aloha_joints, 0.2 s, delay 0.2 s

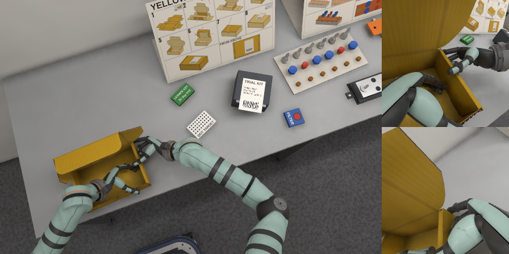R joints 37 48 -40 91 105 -38 73, 537 -106 908, -9 98 -20, 87 -2 -50, 48, tips 15 -6 104, 19 82 105, 5 27 70. L joints 43 16 -38 95 73 -79 94, 456 -86 897, -39 -72 -57, -89 15 42, 75, tips 14 5 104, 18 -82 105, 3 -82 106. Torso joints 260. Base. Camera 281 -213 1932, 26 -9 -96, -34 -94 0
[0.750, 0.283, -0.656, 1.652, 1.274, -1.383, 1.649, 0.93, 0.014, 0.005, 0.104, 0.018, -0.082, 0.105, 0.003, -0.082, 0.106, 0.653, 0.835, -0.697, 1.592, 1.829, -0.664, 1.278, 0.60, 0.015, -0.006, 0.104, 0.019, 0.082, 0.105, 0.005, 0.027, 0.070, 0.260, 0.000, 0.000, 0.000]

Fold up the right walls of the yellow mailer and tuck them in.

[0.765, 0.297, -0.654, 1.617, 1.364, -1.382, 1.533, 0.74, 0.008, 0.000, 0.105, 0.018, -0.083, 0.105, 0.003, -0.083, 0.106, 0.631, 0.875, -0.728, 1.670, 1.633, -0.555, 1.466, 0.59, 0.014, -0.006, 0.104, 0.019, 0.080, 0.106, 0.005, 0.028, 0.071, 0.260, 0.000, 0.000, 0.000]
